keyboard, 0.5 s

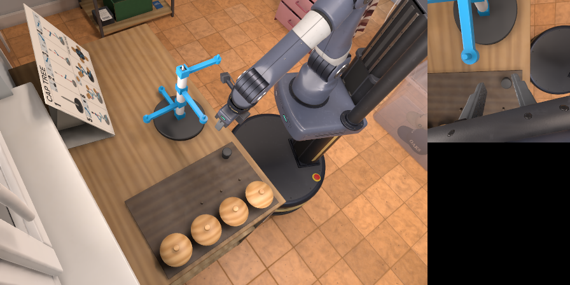R 144 814 533, -15 98 13, 66 0 75, 45. Base. Camera 1005, 12 87 48, 99 -13 0

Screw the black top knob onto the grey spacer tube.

> d31 f72 s25 k6 q6 l8
